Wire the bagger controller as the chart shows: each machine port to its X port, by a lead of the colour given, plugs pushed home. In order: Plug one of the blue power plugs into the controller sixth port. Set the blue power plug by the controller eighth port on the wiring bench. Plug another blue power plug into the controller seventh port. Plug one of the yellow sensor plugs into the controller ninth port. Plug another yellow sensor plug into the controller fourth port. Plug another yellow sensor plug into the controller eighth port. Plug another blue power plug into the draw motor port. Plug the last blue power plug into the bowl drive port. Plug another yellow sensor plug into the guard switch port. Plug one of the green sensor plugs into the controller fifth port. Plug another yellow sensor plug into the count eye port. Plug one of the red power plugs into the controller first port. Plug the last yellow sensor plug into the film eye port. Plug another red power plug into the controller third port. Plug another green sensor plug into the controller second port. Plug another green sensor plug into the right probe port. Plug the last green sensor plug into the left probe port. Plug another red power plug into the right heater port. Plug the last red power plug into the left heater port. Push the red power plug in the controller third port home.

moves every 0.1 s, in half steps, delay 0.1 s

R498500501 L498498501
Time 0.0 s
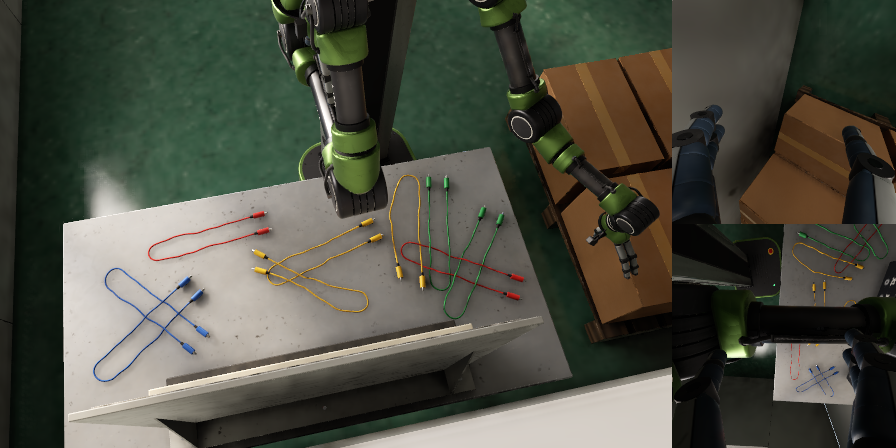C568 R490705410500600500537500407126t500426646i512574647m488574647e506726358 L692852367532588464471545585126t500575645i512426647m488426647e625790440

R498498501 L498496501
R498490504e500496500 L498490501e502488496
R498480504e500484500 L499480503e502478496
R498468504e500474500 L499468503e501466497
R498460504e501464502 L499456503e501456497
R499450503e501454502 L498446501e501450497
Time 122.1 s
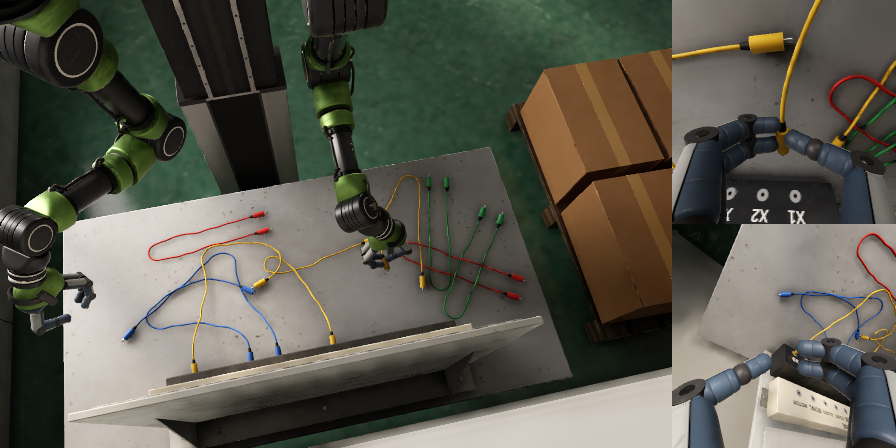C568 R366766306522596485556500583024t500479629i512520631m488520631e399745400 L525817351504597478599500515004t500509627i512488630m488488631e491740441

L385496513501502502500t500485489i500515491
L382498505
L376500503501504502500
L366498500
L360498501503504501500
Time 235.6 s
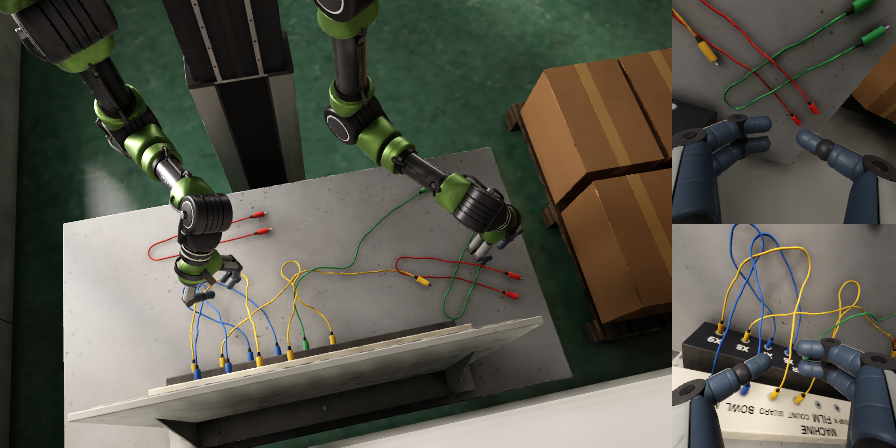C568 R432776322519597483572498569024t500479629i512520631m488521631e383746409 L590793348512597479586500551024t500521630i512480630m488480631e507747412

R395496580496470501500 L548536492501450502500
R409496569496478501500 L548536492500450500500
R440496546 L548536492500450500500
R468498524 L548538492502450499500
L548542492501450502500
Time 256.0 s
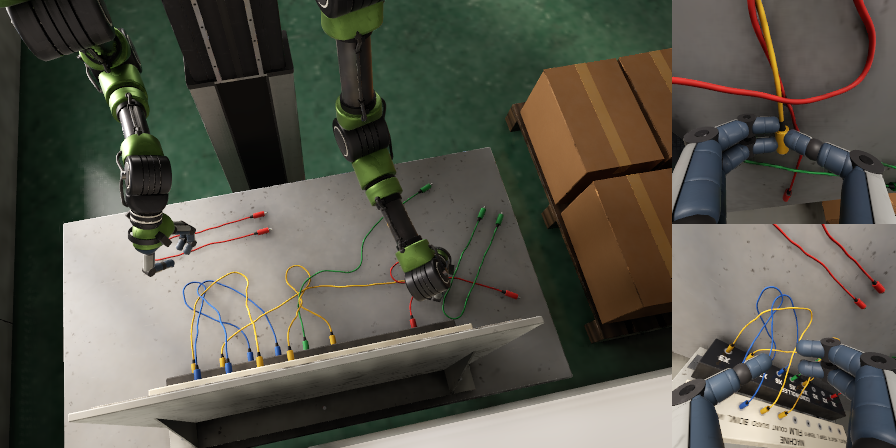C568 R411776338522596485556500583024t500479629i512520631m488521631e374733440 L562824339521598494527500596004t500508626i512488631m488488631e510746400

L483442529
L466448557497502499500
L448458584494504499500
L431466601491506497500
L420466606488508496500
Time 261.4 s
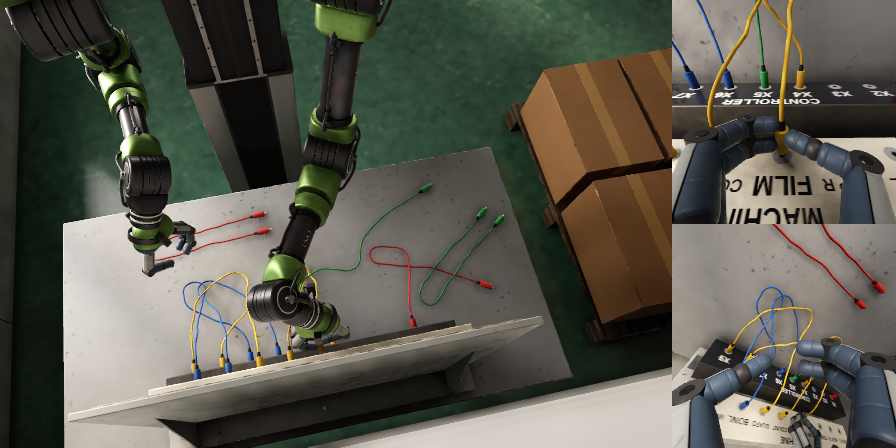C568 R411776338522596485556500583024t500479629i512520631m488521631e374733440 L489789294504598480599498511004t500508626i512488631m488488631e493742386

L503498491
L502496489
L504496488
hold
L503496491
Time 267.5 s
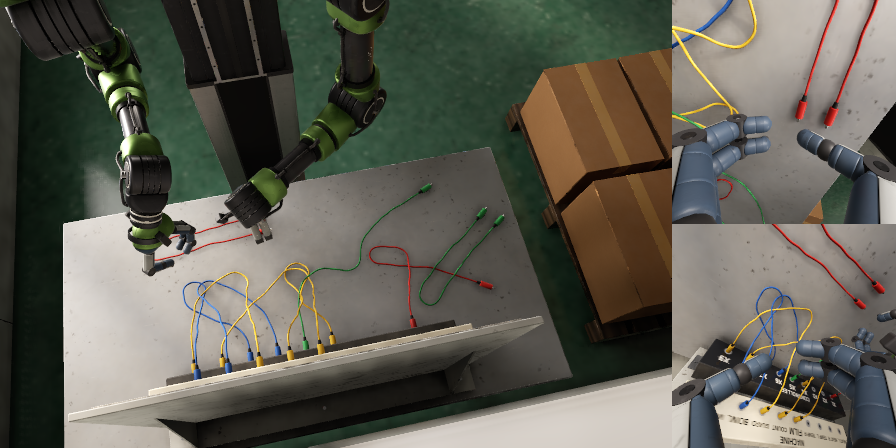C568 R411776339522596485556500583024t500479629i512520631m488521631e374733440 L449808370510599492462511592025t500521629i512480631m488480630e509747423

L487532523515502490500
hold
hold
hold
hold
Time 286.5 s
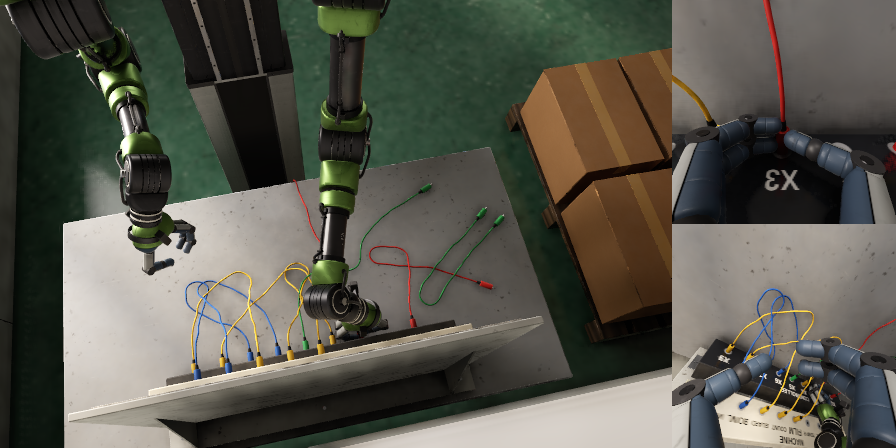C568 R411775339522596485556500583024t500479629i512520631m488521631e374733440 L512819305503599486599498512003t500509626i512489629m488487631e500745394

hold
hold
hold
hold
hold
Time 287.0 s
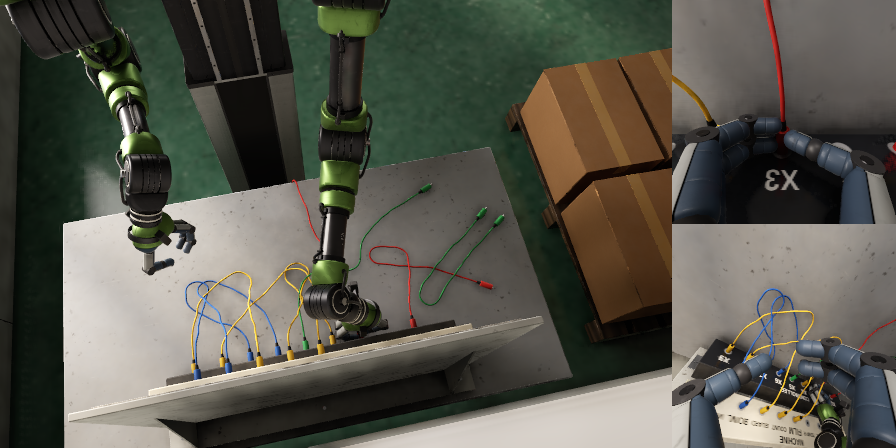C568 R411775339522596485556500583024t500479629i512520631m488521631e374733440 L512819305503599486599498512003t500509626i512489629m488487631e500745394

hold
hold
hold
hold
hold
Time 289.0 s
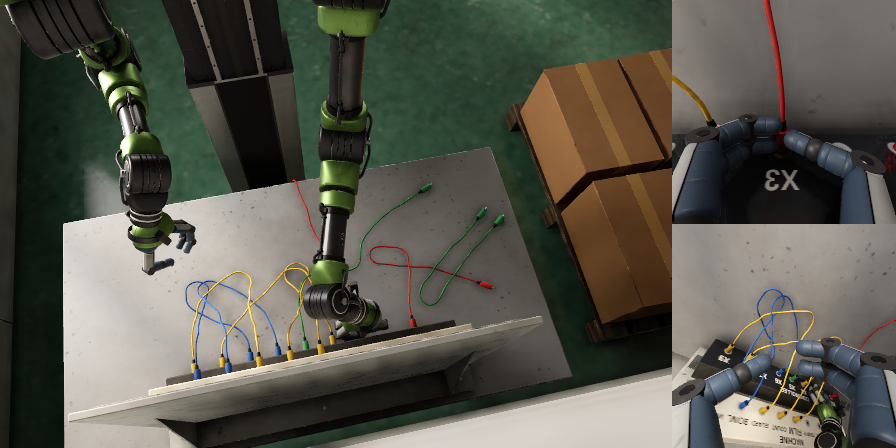C568 R411775339522596485556500583024t500479629i512520631m488521631e374733440 L512819305503599486599498512003t500509626i512489629m488487631e500745394

hold
hold
hold
hold
hold
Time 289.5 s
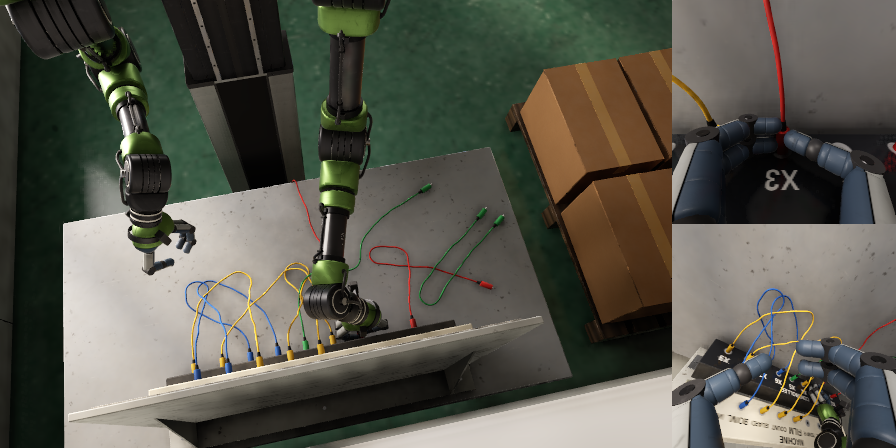C568 R411775339522596485556500583024t500479629i512520631m488521631e374733440 L512819305503599486599498512003t500509626i512489629m488487631e500745394

hold
hold
hold
hold
hold
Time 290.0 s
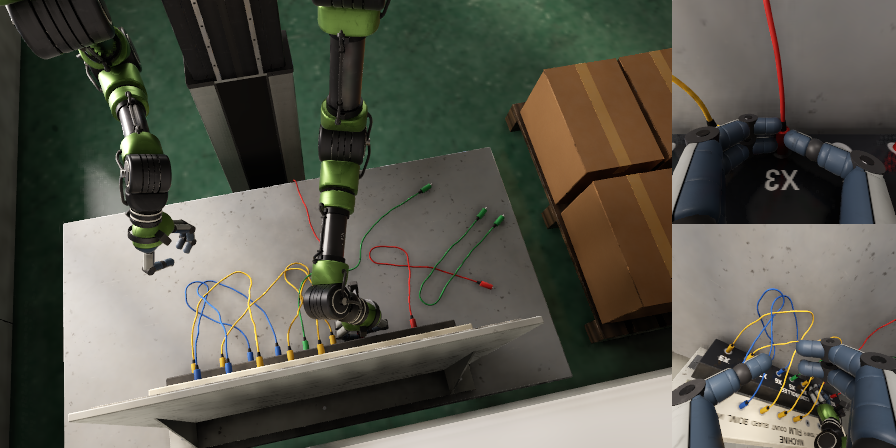C568 R411775339522596485556500583024t500479629i512520631m488521631e374733440 L512819305503599486599498512003t500509626i512489629m488487631e500745394

hold
hold
hold
hold
hold
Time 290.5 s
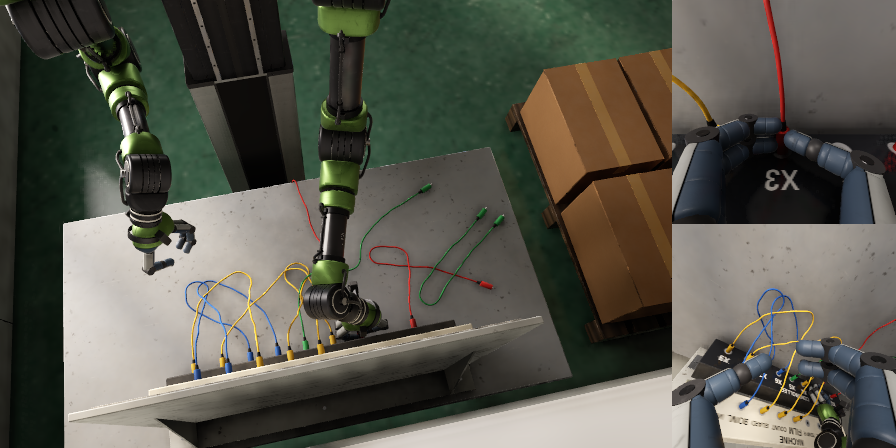C568 R411775339522596485556500583024t500479629i512520631m488521631e374733440 L512819305503599486599498512003t500509626i512489629m488487631e500745394

hold
hold
hold
hold
hold
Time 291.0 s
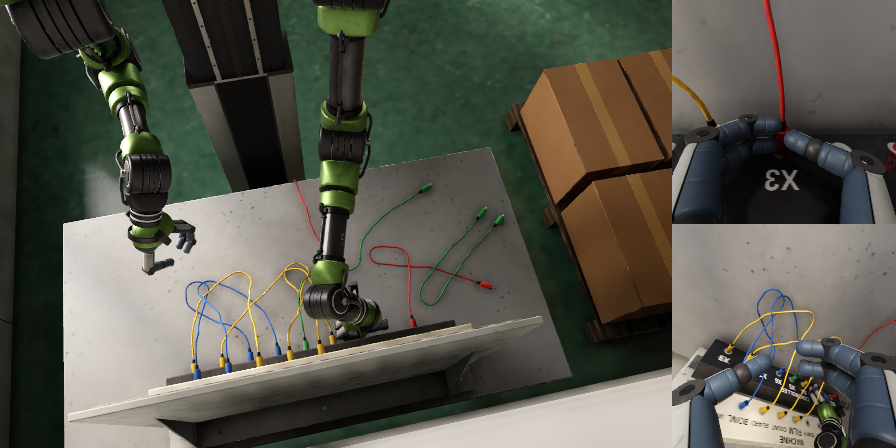C568 R411775339522596485556500583024t500479629i512520631m488521631e374733440 L512819305503599486599498512003t500509626i512489629m488487631e500745394

hold
hold
hold
hold
hold
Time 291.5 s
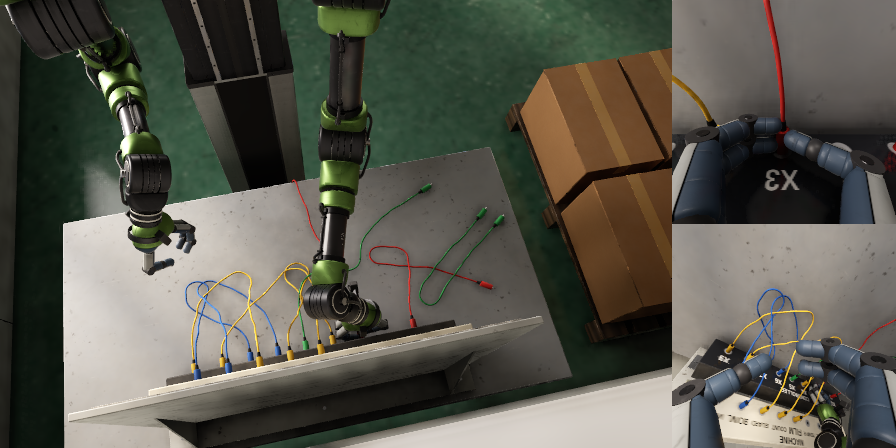C568 R411775339522596485556500583024t500479629i512520631m488521631e374733440 L512819305503599486599498512003t500509626i512489629m488487631e500745394

hold
hold
hold
hold
hold
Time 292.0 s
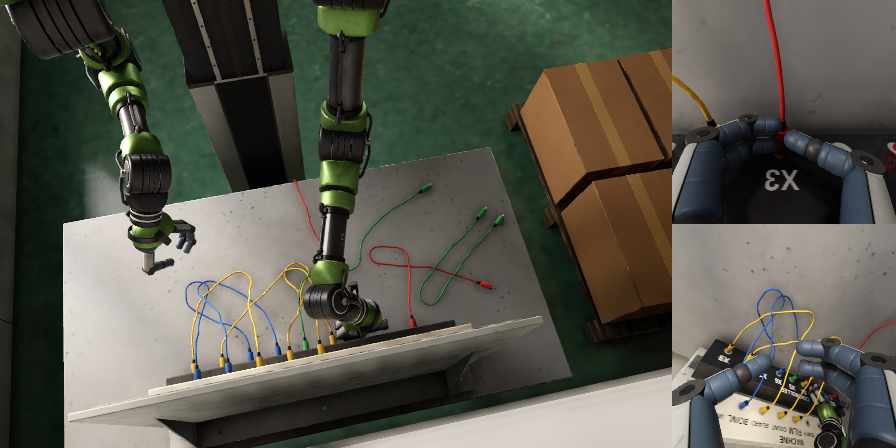C568 R411775339522596485556500583024t500479629i512520631m488521631e374733440 L512819305503599486599498512003t500509626i512489629m488487631e500745394

hold
hold
R515508511502500499500 L499494491
R530518526502502499500 L498494501t500490494i500509495m500512493
R545528544504506499500 L497494502t500501500i500500499m500503497
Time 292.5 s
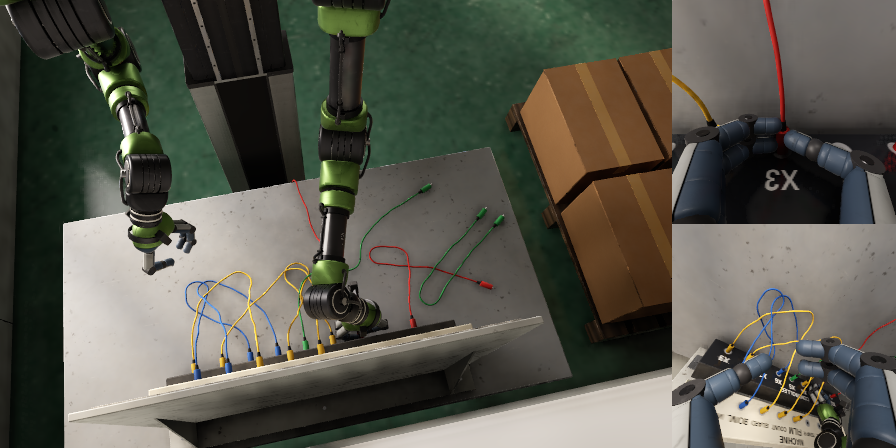C568 R411776339522596485556500583024t500479629i512520631m488521631e374733440 L512819305503599486599498512003t500509626i512489629m488487631e500745395

R556532556506510498500 Lt500510503i500492501m500494499
R565536567509514499500 Lt500512503i500491501m500492499
R571540575511516498500 L499496506t500512503i500490502m500492501
R577544581512518497500 L500480510t500505502i500495501
R583548586514520495500 L500460517t500501500i500499500m500499500
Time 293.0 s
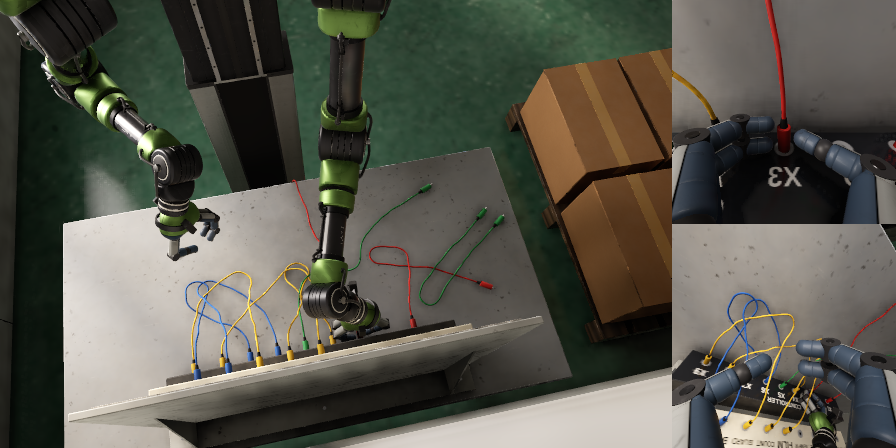C568 R423783350522597487562496578024t500479629i512520631m488521631e355733427 L511818305503599485599498511022t500520629i512481630m488481630e500745396

R589550591515522494500 L498436526496506501500
R592550595517524493500 L498420536492514498500
R594552598518522490500 L496414544486526500500
R592552599518520488500 L496410551480534499500
R592552599519520485500 L497412556477540501500
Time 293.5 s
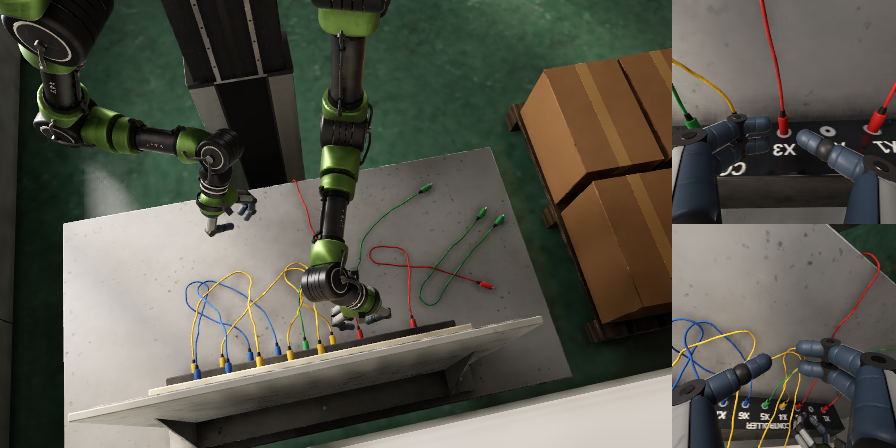C568 R441793368525597493573486567024t500479629i512520631m488521631e355739403 L511806310502598481600499505024t500521629i512480631m488480630e501747406

R591552598519520482500 L497416560475542503500
R591552598520522484500 L501420565476542504500
R592552595520522486500 L501424569476542504500
R584550588517522493500 L502430574476542507500
R575550577513520498500 L503436578477542509500
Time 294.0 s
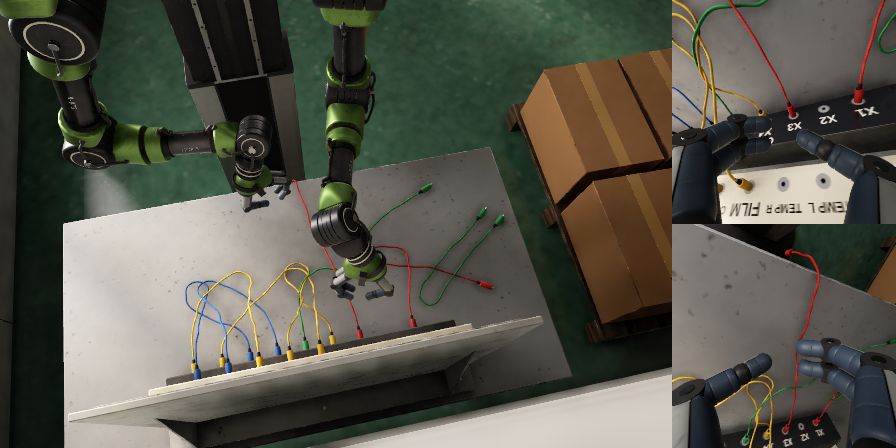C568 R460804388535594499580471553024t500479629i512520631m488521631e369744393 L510789322492594466597499476024t500521629i512480631m488480630e503746431

R558548560509514503500 L503444583478542510500
R541544542505508507500 L504450584478538510500
R523532523 L503458583481532508500
L503466575486524507500
L500476553491514504500
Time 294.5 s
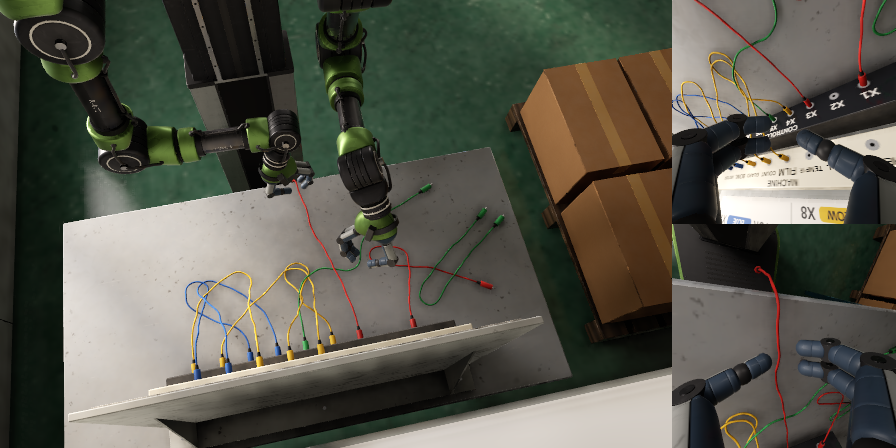C568 R471814400533594501585470543024t500479629i512520631m488521631e383747393 L511778339475587457586500450024t500521629i512480631m488480630e496738456

L499488527
hold
hold
hold
hold
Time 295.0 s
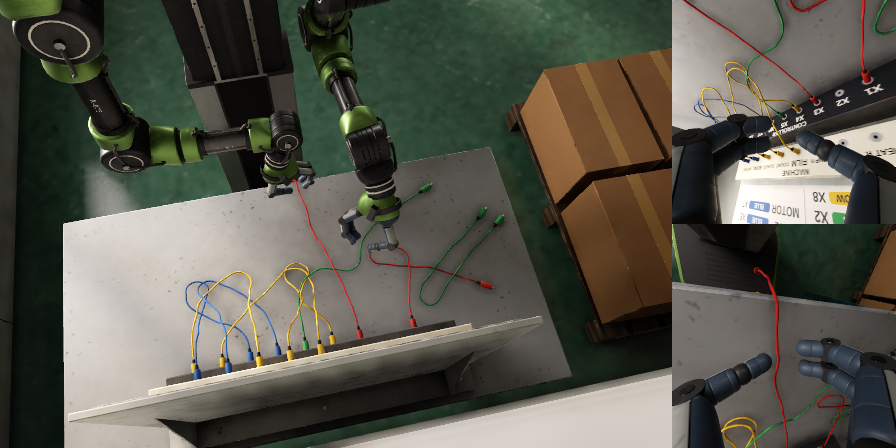C568 R471815400533594501585470543024t500479629i512520631m488521631e384747393 L511775345471584455583499444024t500521629i512480631m488480630e489734463

hold
R502508503498504508500
R503518505495506518500t500503499i500497499m500497499
R508526504495506525500t500501501i500498500
R505522504496504522500t500505498i500496498m500496498
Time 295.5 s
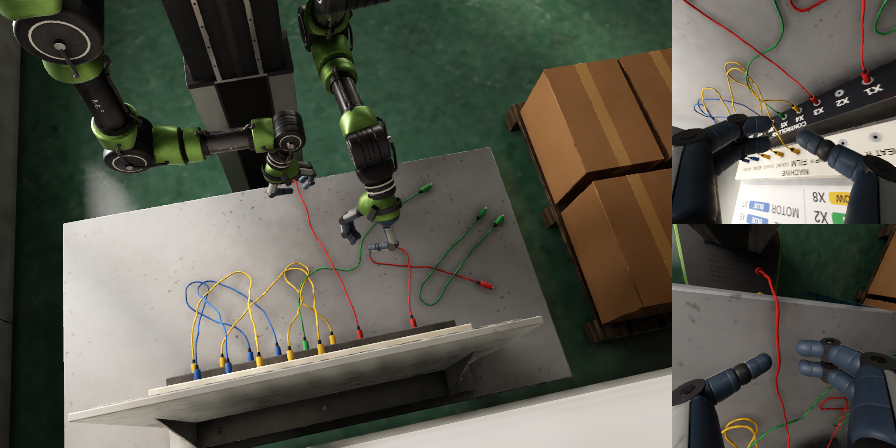C568 R472816401529596500587474542023t500480629i512519631m488520631e387747393 L511775345471584455583499444024t500521629i512480631m488480630e489734463

Rt500500501i500500501m500499500
Ri500500501
Rt500498501i500501501
R497500499
hold
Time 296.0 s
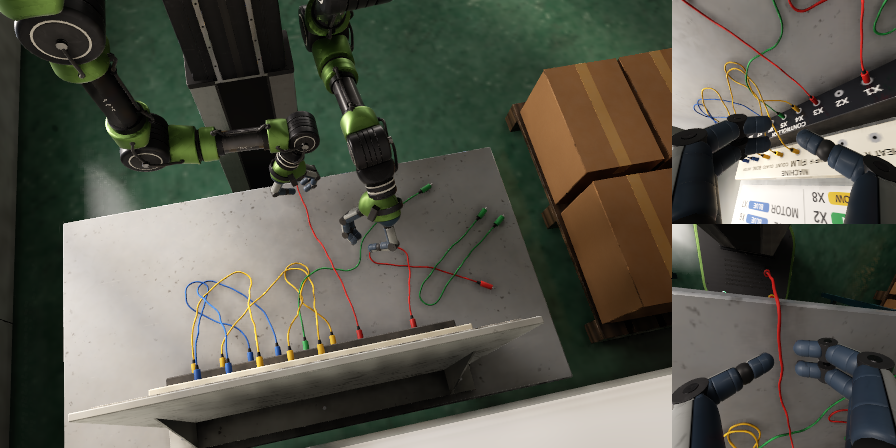C568 R472819401520598498590483541019t500481630i512518631m488518630e393747394 L511775345471584455583499444024t500521629i512480631m488480630e489734463

hold
hold
R502506499499494503500
R502510499500486507500
R502514499499476513500
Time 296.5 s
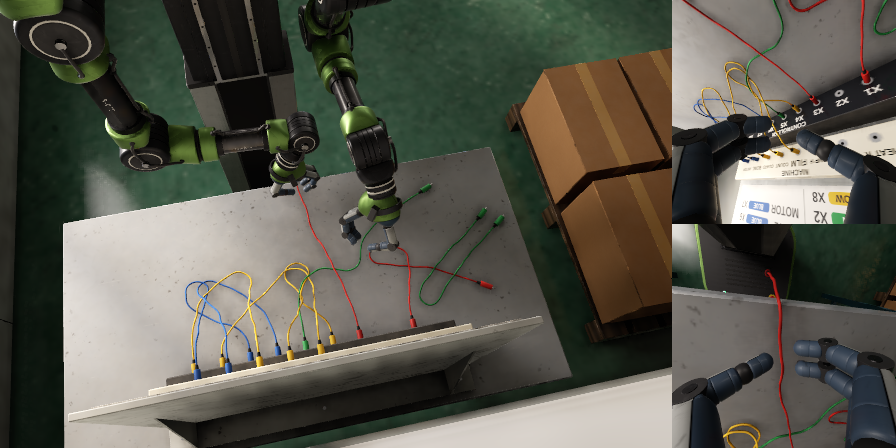C568 R472819401519598498589484543020t500481629i512518631m488518630e393747394 L511775345471584455583499444024t500521629i512480631m488480630e489734463

R502516499499470516500
R502518499498466518500
R502516499499464520500
R502516499498464521500
R501516502498468518500
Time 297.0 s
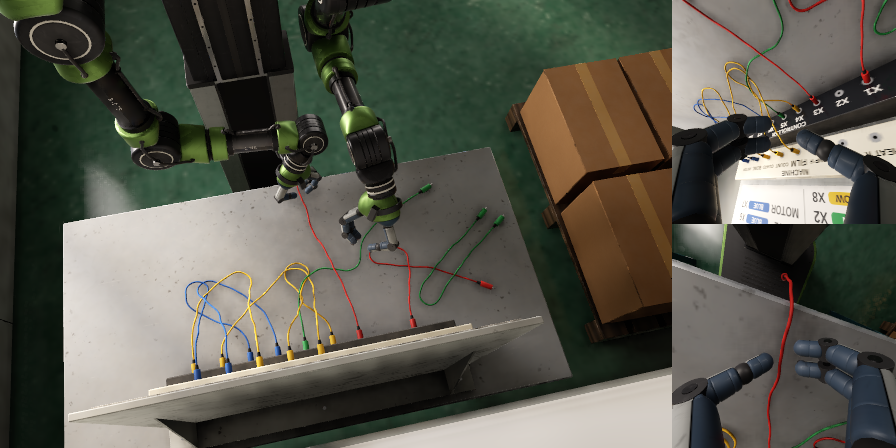C568 R473823400507600500579494561020t500481629i512518631m488518630e399747395 L511775345471584455583499444024t500521629i512480631m488480630e489734463

R500520500499478513500
R500522500
R497522499
R498518501
R498512501
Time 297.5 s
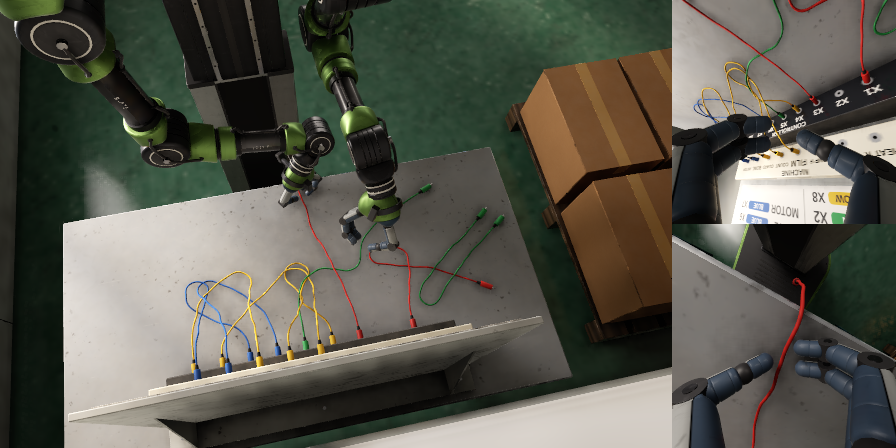C568 R473827400500600500571500571020t500481629i512518631m488518630e404747396 L511775345471584455583499444024t500521629i512480631m488480630e489734463

hold
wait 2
Rt500504500i500495499m500495500
hold
Rt500504501i500495500m500495500
Rt500504501i500495500m500495500
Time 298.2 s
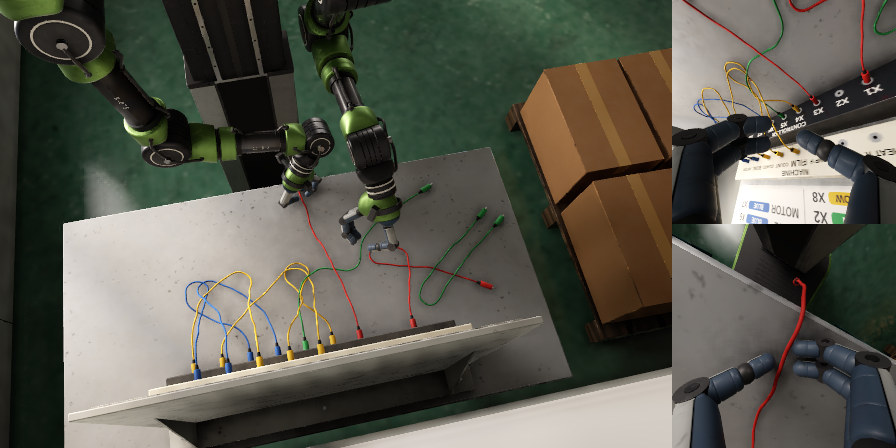C568 R473828401500600500571500571014t500484629i512515630m488515630e404747397 L511775345471584455583499444024t500521629i512480631m488480630e489734463

Rt500504500i500495500m500495500
Rt500504500i500495500m500495500
Rt500504500i500495500m500495500
Rt500504501i500495500m500495500
Rt500504501i500494500m500495500
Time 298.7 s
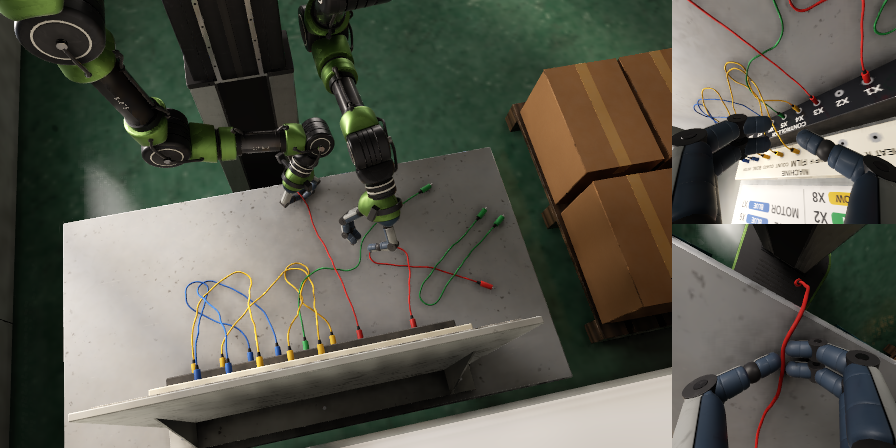C568 R473828401500600500571500571002t500489629i512509631m488508631e404747397 L511775345471584455583499444024t500521629i512480631m488480630e489734463

Rt500505500i500494499m500495500
Rt500499500i500493499m500494500
Rt500505497i500495497m500496497
Rt500512492i500490493m500491493
Rt500519486i500486489m500486489
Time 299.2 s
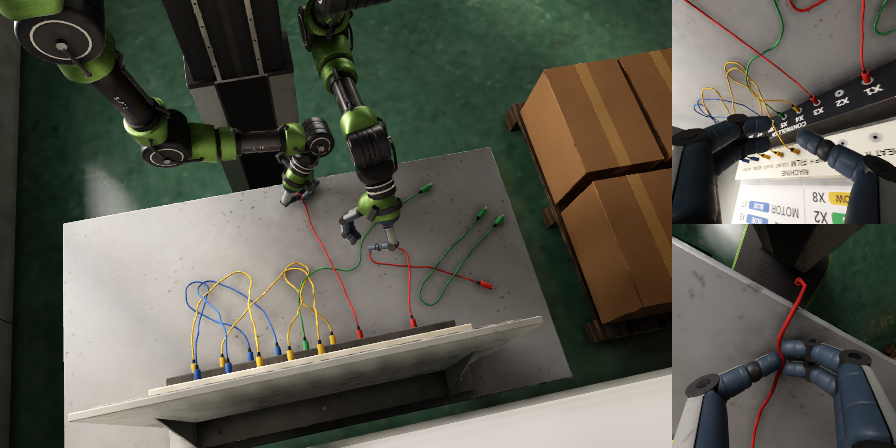C568 R473828401500600500571500571000t500490630i512505632m488504632e404747397 L511775345471584455583499444024t500521629i512480631m488480630e489734463

Rt500520485i500485489m500485489
Rt500517486
Ri500486491m500487491
Rt500516488
Ri500486492
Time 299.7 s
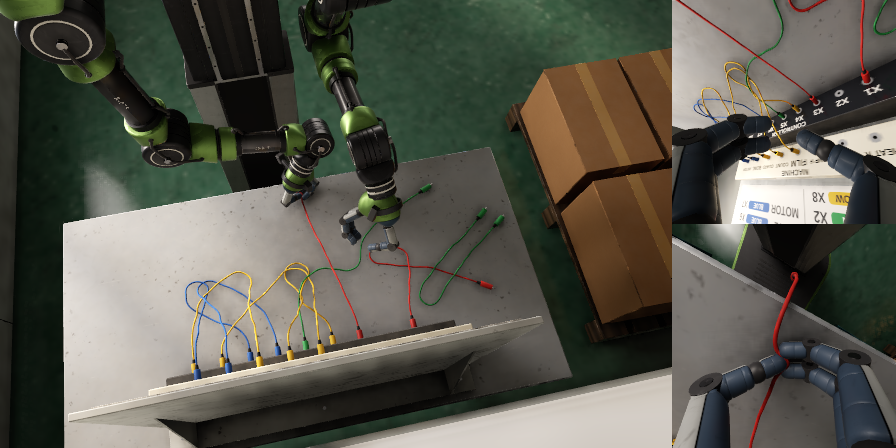C568 R473828401500600500571500571000t500494627i512504629m488502629e404747397 L511775345471584455583499444024t500521629i512480631m488480630e489734463

hold
hold
hold
R500496500
R499492498501498497500
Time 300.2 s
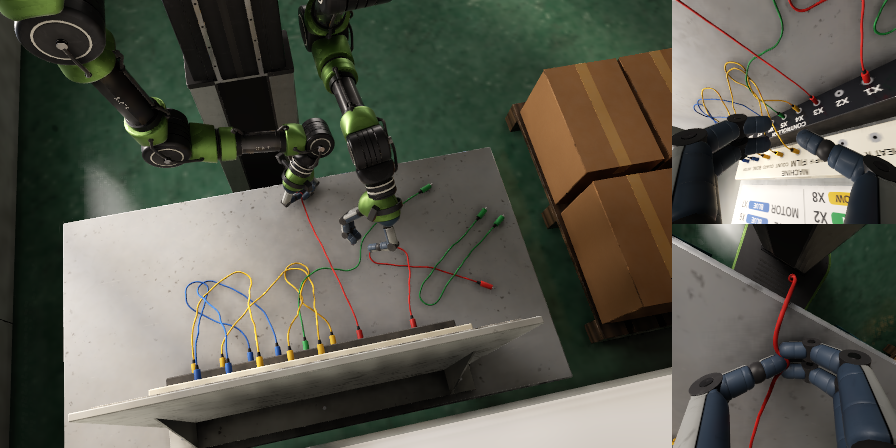C568 R473828401500600500571500571000t500494627i512504629m488502629e404747397 L511775345471584455583499444024t500521629i512480631m488480630e489734463

R499486498501498494500
R498482497502496492500
R498478494
R499476491502496492500
R500474493502496492500
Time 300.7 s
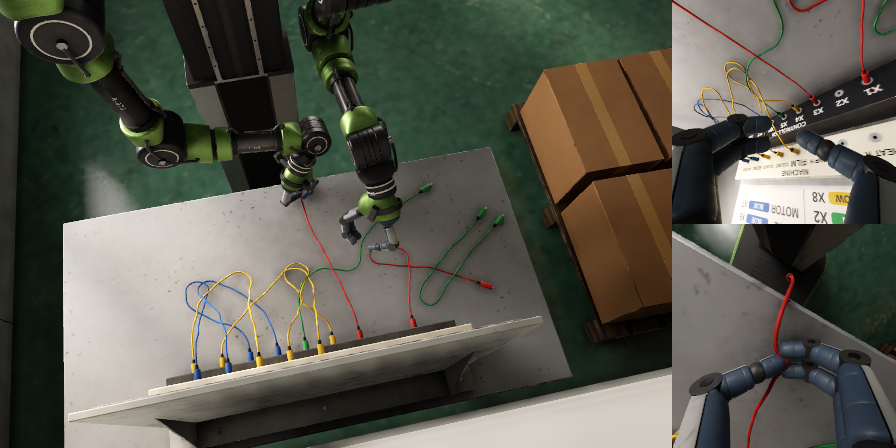C568 R473825400503600501570497572000t500495627i512504629m488502629e401747396 L511775345471584455583499444024t500521629i512480631m488480630e489734463

R500476493
R499482496501498494500
hold
hold
hold
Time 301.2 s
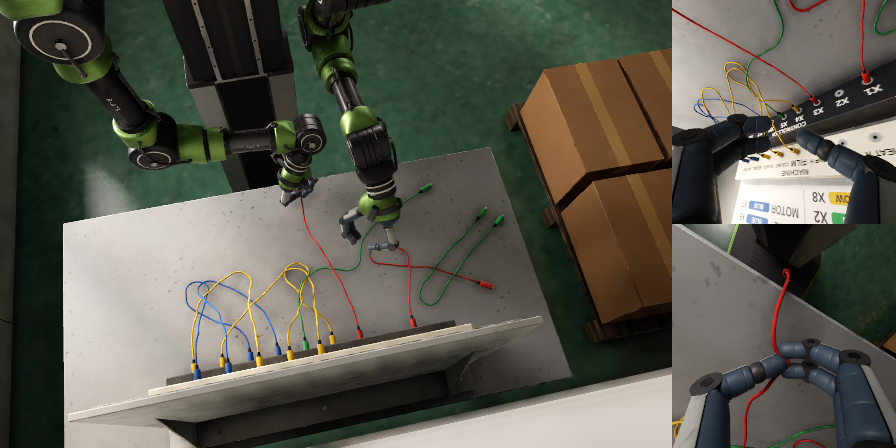C568 R473821399508600502568493573000t500495627i512503629m488502629e398747395 L511775345471584455583499444024t500521629i512480631m488480630e489734463

hold
hold
hold
R499500498
R500502500
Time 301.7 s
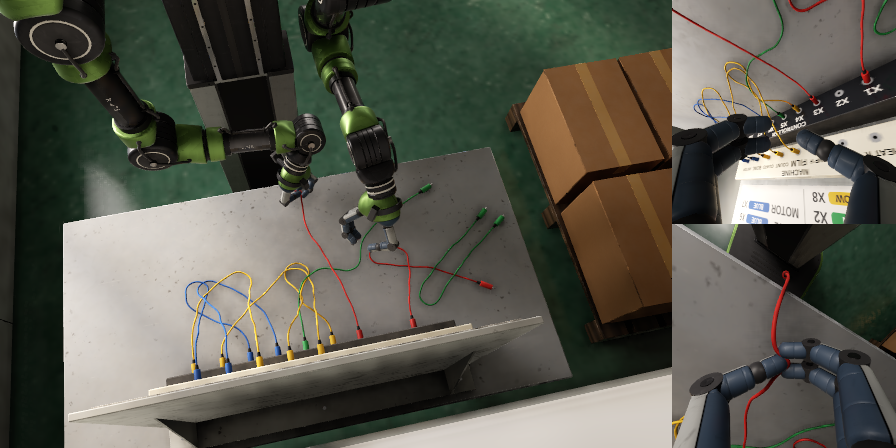C568 R473821399508600502568493573000t500495627i512503629m488502629e397747395 L511775345471584455583499444024t500521629i512480631m488480630e489734463

hold
R500500500
hold
hold
hold
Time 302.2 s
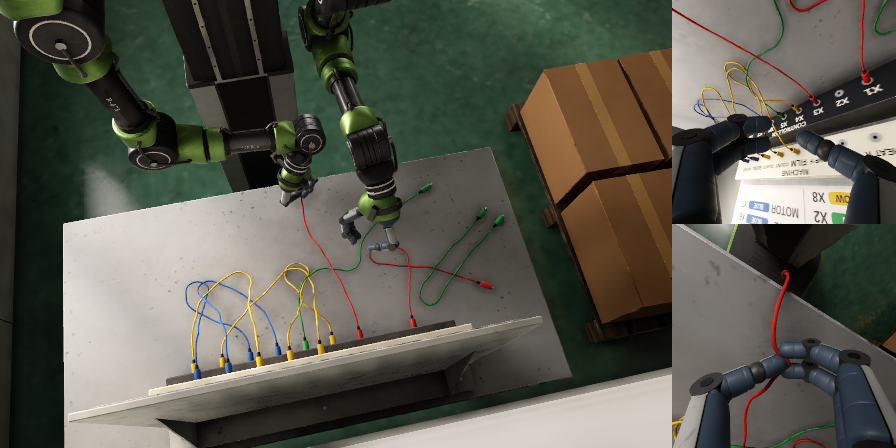C568 R473821399508600502568493573000t500495627i512503629m488502629e398747395 L511775345471584455583499444024t500521629i512480631m488480630e489734463

hold
hold
hold
R498488497503496493500
R497474492504494488500
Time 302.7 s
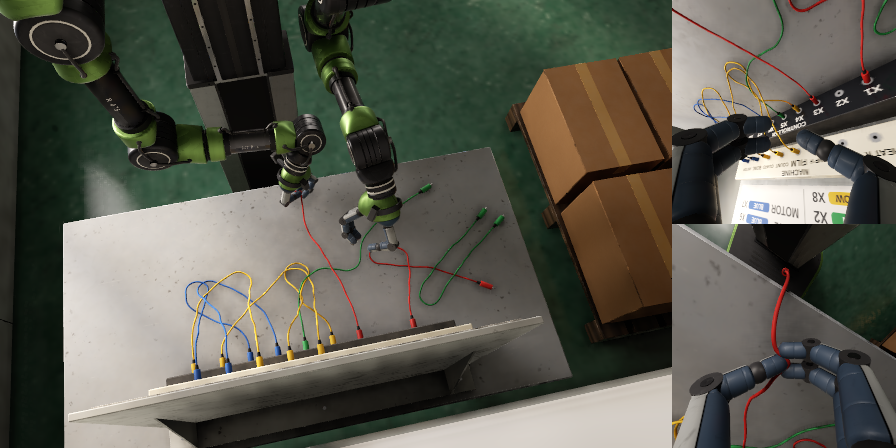C568 R473821399508600502568493573000t500495627i512503629m488502629e398747395 L511775345471584455583499444024t500521629i512480631m488480630e489734463

R497456485503492483500
R500442478502492482500
R501422470499488481500
R504404463496486481500
R506396459491478484500
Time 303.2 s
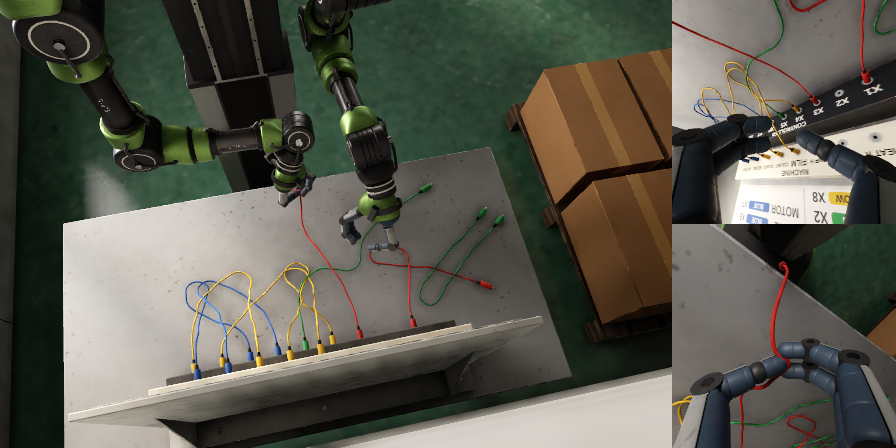C568 R473812395518598505563485576000t500496626i512503629m488502629e389747394 L511775345471584455583499444024t500521629i512480631m488480630e489734463

R506400459489468491500t500514489
R506412459486462500500
R507422461483458507500
R506428459483458514500
R506430455484460519500
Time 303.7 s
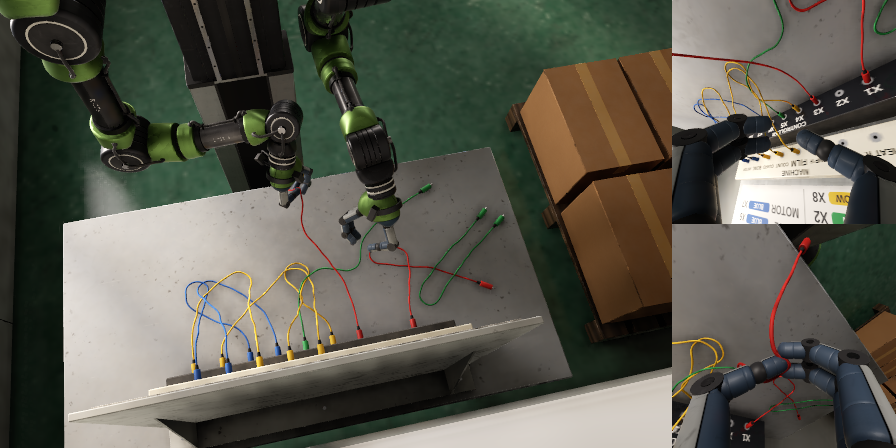C568 R475792387523597503543488589000t500496626i512503629m488502629e385747394 L511775345471584455583499444024t500521629i512480631m488480630e489734463

R502438446487464523500
R497452439492466527500
R486490444496468527500
R476526458499466523500
R469554475500462514500
